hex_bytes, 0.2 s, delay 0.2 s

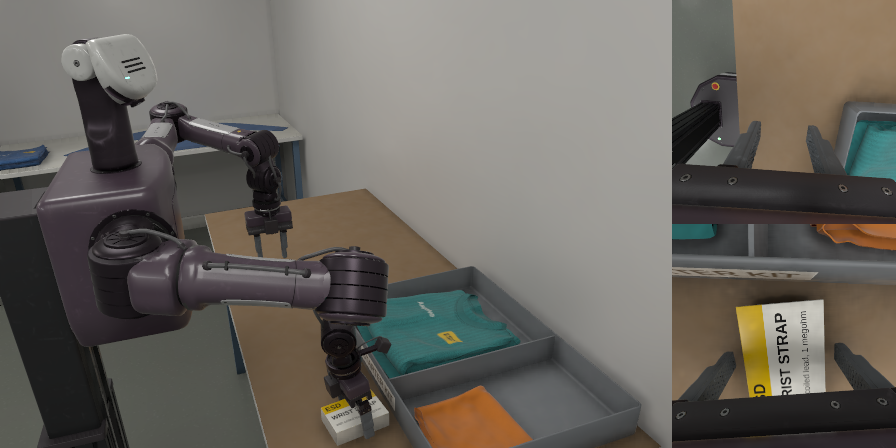R -1 818 875, 12 99 6, 42 0 -91, 110. L -194 622 1236, 0 100 0, 96 0 28, 51. Base. Camera 1645, -2 40 92, 100 5 0

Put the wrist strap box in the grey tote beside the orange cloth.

7F880580B8008008000008008008008008008008A6800800800
